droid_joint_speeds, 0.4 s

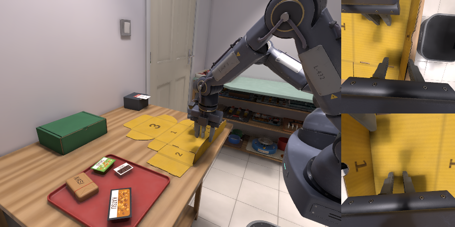R joints 0 62 26 77 -36 60 -51, 525 -22 798, -12 18 -98, 99 1 -12, 21. L joints -17 41 -3 100 -16 41 -64, 475 75 848, 4 -14 -99, -100 0 -4, 44. Torso joints 468. Base. Camera 282 750 1226, 43 -82 -38, -88 -48 4

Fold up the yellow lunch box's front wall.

[0.00, 0.00, 0.00, 0.00, 0.00, 0.00, 0.00, 0.82, 0.08, 0.10, 0.01, 0.20, 0.01, -0.27, -0.02, 0.77, 0.000, 0.000, 0.000, 0.000]
